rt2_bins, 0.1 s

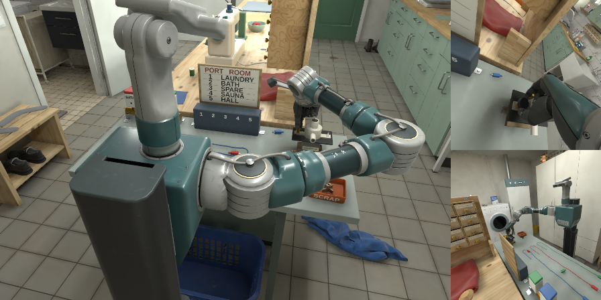R 593 -268 1007, 0 1 -100, 96 -27 0, 10, tips 14 29 124, 15 65 125, 7 43 66, -10 41 58, -21 41 53. Base. Camera -380 -223 1558, 80 18 -58, 22 -97 0

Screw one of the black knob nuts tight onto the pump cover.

0 128 128 128 128 128 92 255 127 121 130 127 135 130 128 128 129 128 128 128 128 128 129 128 128 128
